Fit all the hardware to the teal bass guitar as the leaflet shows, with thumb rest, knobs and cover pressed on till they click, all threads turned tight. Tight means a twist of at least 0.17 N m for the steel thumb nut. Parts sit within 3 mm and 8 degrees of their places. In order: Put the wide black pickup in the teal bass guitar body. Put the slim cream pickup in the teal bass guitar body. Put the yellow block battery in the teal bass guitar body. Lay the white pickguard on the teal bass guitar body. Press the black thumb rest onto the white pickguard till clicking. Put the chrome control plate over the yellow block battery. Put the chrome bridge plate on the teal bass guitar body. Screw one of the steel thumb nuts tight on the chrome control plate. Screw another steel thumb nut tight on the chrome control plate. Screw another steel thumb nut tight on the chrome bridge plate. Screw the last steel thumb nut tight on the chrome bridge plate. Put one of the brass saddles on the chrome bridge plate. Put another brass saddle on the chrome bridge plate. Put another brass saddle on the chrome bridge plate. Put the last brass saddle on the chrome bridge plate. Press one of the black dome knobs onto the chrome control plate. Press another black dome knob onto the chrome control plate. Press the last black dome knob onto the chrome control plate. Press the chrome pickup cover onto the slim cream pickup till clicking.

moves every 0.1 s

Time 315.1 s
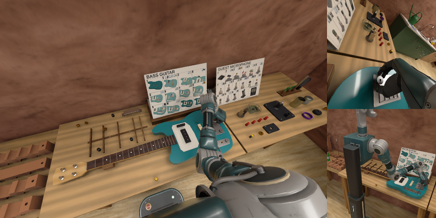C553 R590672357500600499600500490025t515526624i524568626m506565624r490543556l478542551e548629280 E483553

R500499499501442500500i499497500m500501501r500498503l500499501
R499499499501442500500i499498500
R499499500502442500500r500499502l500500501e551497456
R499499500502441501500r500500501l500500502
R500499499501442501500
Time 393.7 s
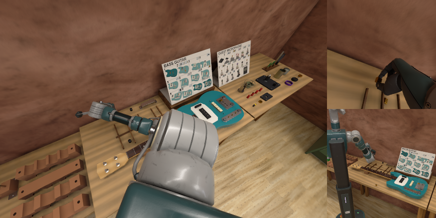C553 R417663361500600501470499596002t515533624i517557625m507544566r491540558l479540553e500626312 E426553

R553479478499474500500
R553484478499473500500
R554489478500473500500t503517494m500501498r499501499l500501499
R554493478500473500500
R552496479499474500500
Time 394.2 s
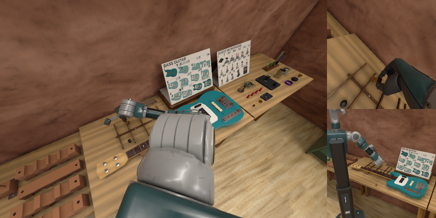C553 R444656349500600501428499570003t515534624i517558625m507545563r490541556l478542551e540617318 E426553

R547497481499476500500r500502499
R536498485500482500500
R524499489500488500500
R511500494500494500500
R503500498
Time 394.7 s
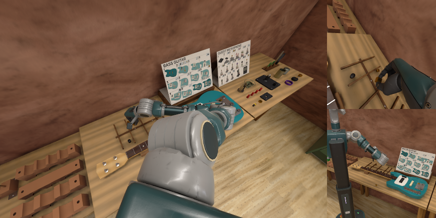C553 R457656343500600501413499550003t515534624i517558625m507545563r490543556l478542551e560603318 E426553

hold
hold
R500500499
hold
R500501498
hold
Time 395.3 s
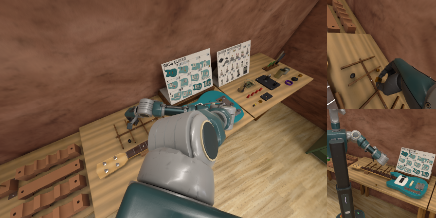C553 R458656343500600501413500550003t515534624i517558625m507545563r490543556l478542551e561602317 E426553

R500501499500499500500
hold
hold
hold
B499498499
B495494495
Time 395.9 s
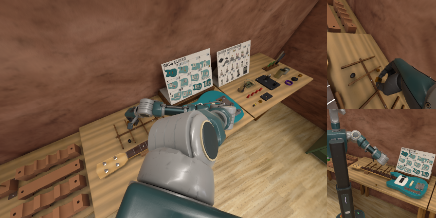C553 R458656343500600501413500549003t515534624i517558625m507545563r490543556l478542551e561602318 E426553

R500499499t504517494i502484494 B489488489
B483482482
B477475476
B472470471
B468465467
